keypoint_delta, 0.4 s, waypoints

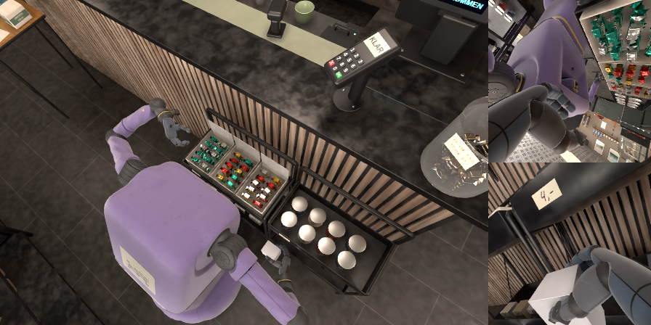R 4 1425 174, -63 37 69, 72 -7 69, 56, tips 16 -1 106, 26 70 107, 7 70 107. L -351 1033 606, 90 -17 -41, 30 -47 83, 34, tips 17 -16 105, 26 -65 107, 7 -65 107. Camera 1889, -9 91 41, 100 10 0

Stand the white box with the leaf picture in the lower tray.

R575581547577493580582492518t501512501i500491498m500495499 L500500500502498504499502496t500500500i500499500m500500500
